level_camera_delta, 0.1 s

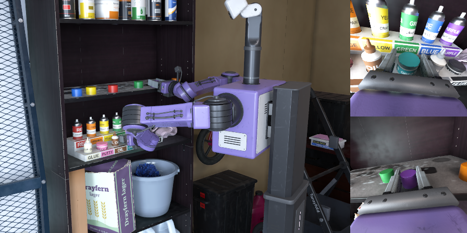R -99 247 1859, -72 -12 68, 69 0 73, 39. L -232 507 1812, -57 14 81, 82 0 57, 63. Base. Camera 1422, 0 22 98, 100 0 0

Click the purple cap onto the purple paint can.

R500499499500500501490 L500499501
